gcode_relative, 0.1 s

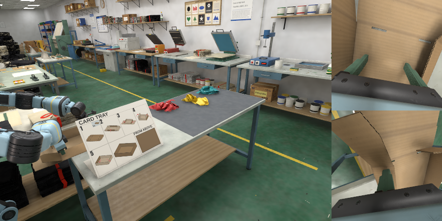R 423 -129 836, 14 34 -93, -5 94 34, 0. L 625 -19 816, 19 0 -98, -1 -100 0, 100. Base. Camera 282 -1254 1474, 58 71 -40, 76 -64 -5

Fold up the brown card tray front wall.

T1 G91 G1 X0.5 Y-8.5 Z11.0 A-0.6 B0.1 C0.1 S0.0
